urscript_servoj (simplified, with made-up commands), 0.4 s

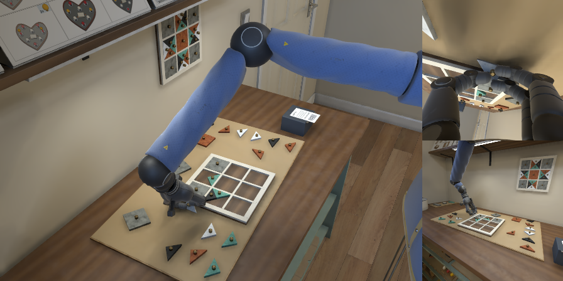R joints 100 2 -137 77 -79 17 156, 809 -148 31, -12 -51 -85, 99 0 -14, 2, tips 0 -14 158, 15 13 160, -15 7 158. Torso joints 775. Base. Camera 444 764 1004, 24 -77 -58, -96 -29 -1
servoj([1.7451, 0.0367, -2.3872, 1.3424, -1.3841, 0.2946, 2.7212])
rq_move(252)
set_thumb([0.000, -0.014, 0.158])
set_index([0.015, 0.013, 0.160])
set_middle([-0.015, 0.007, 0.158])
set_torso([0.775])
set_base([0.000, 0.000, 0.0000])

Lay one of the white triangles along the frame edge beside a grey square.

servoj([1.7731, 0.0492, -2.3743, 1.3697, -1.3993, 0.2982, 2.7129])
rq_move(255)
set_thumb([0.000, -0.010, 0.156])
set_index([0.015, 0.005, 0.156])
set_middle([-0.015, 0.006, 0.158])
set_base([0.000, 0.000, -0.0004])
